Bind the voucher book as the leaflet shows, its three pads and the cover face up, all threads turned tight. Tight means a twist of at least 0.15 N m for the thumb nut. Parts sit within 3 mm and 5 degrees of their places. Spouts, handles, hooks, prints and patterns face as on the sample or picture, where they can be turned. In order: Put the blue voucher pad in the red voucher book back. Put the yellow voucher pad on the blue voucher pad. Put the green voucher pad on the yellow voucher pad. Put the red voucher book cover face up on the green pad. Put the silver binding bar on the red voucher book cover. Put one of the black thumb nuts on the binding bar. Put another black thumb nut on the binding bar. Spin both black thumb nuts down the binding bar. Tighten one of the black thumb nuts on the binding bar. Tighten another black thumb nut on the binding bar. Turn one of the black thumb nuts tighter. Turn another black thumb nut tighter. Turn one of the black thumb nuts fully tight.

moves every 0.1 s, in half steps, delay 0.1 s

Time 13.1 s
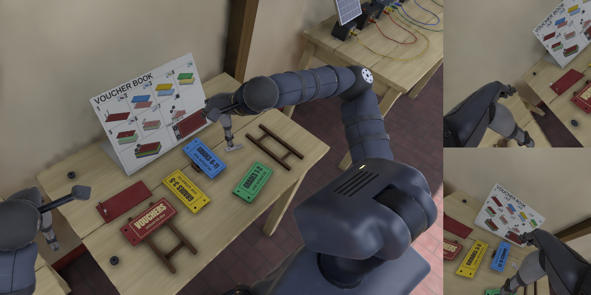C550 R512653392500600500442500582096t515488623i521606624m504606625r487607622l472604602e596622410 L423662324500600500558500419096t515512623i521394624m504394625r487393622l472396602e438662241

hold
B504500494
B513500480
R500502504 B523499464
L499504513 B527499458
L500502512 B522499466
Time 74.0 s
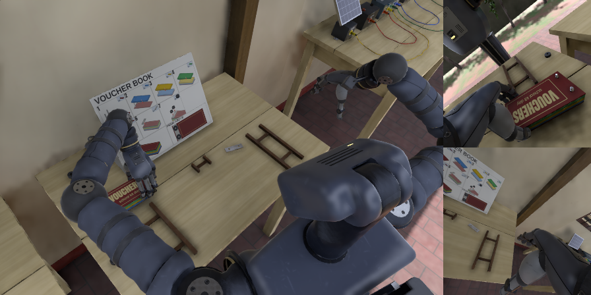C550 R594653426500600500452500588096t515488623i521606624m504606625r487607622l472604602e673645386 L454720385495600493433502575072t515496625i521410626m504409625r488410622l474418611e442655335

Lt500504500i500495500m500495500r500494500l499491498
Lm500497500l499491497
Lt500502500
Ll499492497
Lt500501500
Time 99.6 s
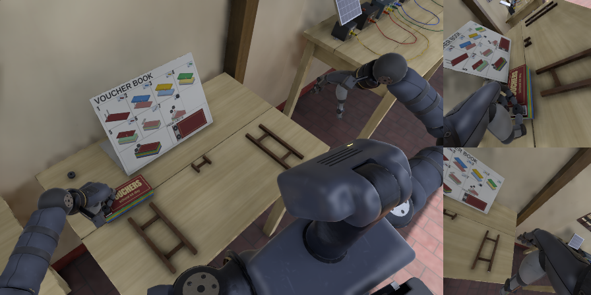C550 R594653426500600500452500588096t515488623i521606624m504606625r487607622l472604602e673646387 L434718362500600500459500409013t517473607i518435608m506455563r490457556l478458550e427657264

L500470500t499503500i499495500m500501507r500503503l501502505
L500468500t500501499m500502507r500502506l500502504
L500472500m500501507r500501504l501502504
L500478500m500500505r500500503l500501504
L500488500r500500502l501500504
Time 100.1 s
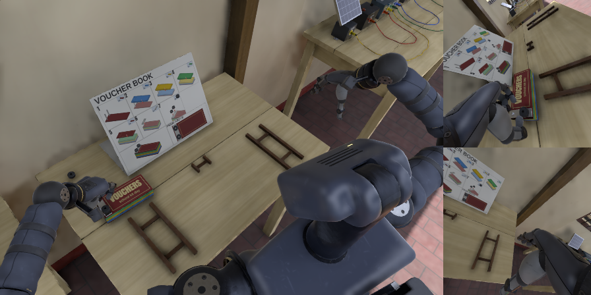C550 R594653426500600500452500588096t515488623i521606624m504606625r487607622l472604602e673646387 L434711362500600500459500409018t517476607i517430608m506457571r490460561l478461555e427655263

Lr500500502
Lm500500501r500500502l500500502
L500500500r500500502
L498500501t500501500i500499500r500500502
L491498508500496500500r500500502
L483496518500492500500
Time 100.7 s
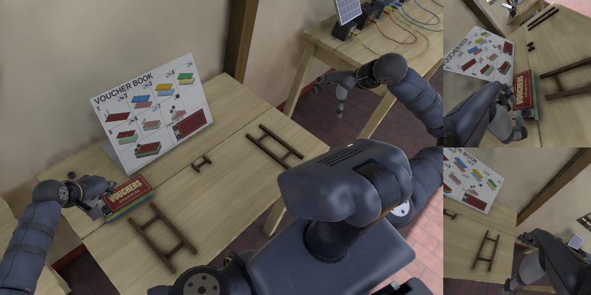C550 R594653426500600500452500588096t515488623i521606624m504606625r487607622l472604602e673646387 L434710363500600500460500408019t517477607i517429608m506457574r490460565l478461559e427655263

L466494533500486500500
L450492545500482500500
L439492557500476500500
L431492564500474500500
L428496566501472502500e493498564
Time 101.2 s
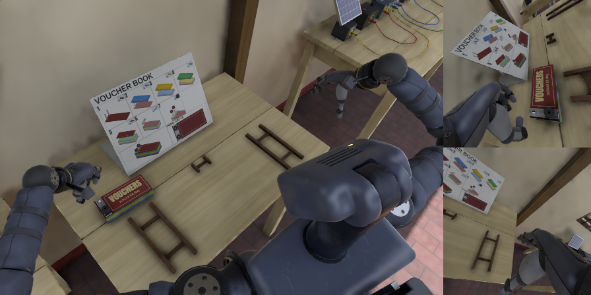C550 R594653426500600500452500588096t515488623i521606624m504606625r487607622l472604602e673646387 L422708374501600500475500403019t517477607i517429608m506457574r490460566l478461559e426657272

L425502565501472502500
L428508566501472502500
L431518564500472500500
L438526555501476502500
L449532546501480502500
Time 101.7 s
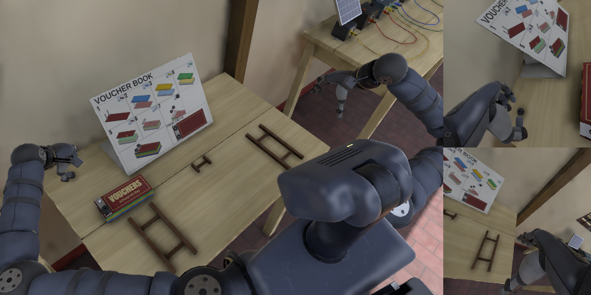C550 R594653426500600500452500588096t515488623i521606624m504606625r487607622l472604602e673646387 L403710392501600500500500400019t517477607i517429608m506457574r490460566l478461559e425658291

L463542532501486502500
L478550518501492502500
L491550508499496503500
L498546501
L500534500
